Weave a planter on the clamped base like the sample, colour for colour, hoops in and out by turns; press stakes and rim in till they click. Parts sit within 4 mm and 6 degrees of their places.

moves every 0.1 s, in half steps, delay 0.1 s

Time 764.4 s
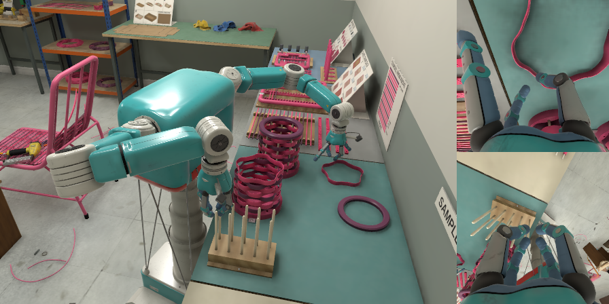C532 R493644416500600500417500556019t500484623i516500623m500516623r485500623e424598395 L615702567500600500546500411018t500516623i594500610m500484624r404500609e573633623

L501530498
L500530500t500495500i502500498m500505500
L498522499t500494500m500506500
L498510499m500506500
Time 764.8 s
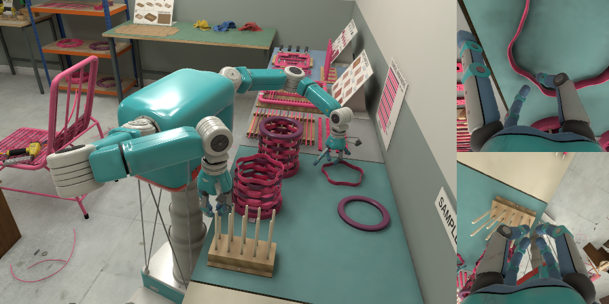C532 R493644416500600500417500556019t500484623i516500623m500516623r485500623e424598395 L615708566499600500546500411015t500514624i594500610m500486624r404500609e573636621

L499502502501498498500t500494499m500507499
Lt500494499m500507499
L497498501500500500500t500495500m500506499
Lt500496500m500505499
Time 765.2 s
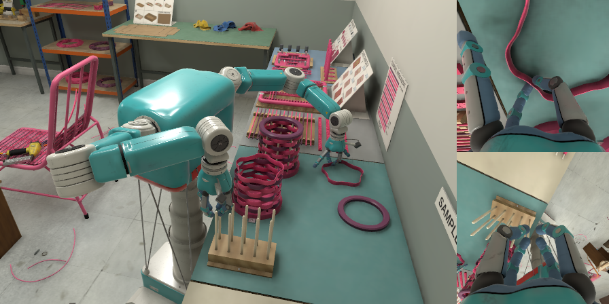C532 R493644416500600500417500556019t500484623i516500623m500516623r485500623e424598395 L616709566500600500546500411001t500507623i594500611m500493624r404500609e573637621

Lt500495496i502500498m500510494r501500501
Lt500484488i499500500m500525481r504500504
Lt500475478i497500502m500535465r505500504
Lt500474477i495500504m500536463r505500504
